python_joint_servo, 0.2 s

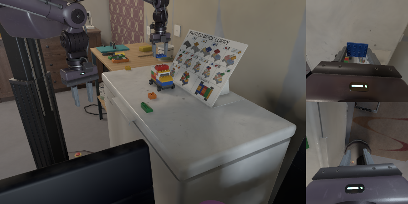R joints 103 60 -120 124 -71 -4 2, 362 -231 122, 0 0 -100, -51 -86 0, 38. L joints 99 68 -112 95 -77 2 70, 452 408 129, 0 1 -100, 72 69 0, 63. Torso joints 813. Base. Camera 802 -813 475, -27 84 -46, 95 31 0
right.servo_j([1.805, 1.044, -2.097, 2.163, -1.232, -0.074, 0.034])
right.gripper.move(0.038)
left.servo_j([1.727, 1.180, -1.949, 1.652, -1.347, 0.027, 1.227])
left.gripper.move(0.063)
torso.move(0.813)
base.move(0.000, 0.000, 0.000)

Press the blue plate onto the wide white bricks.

right.servo_j([1.804, 1.043, -2.098, 2.162, -1.230, -0.076, 0.033])
left.servo_j([1.757, 1.049, -1.977, 1.689, -1.329, 0.065, 1.383])
left.gripper.move(0.051)
torso.move(0.814)
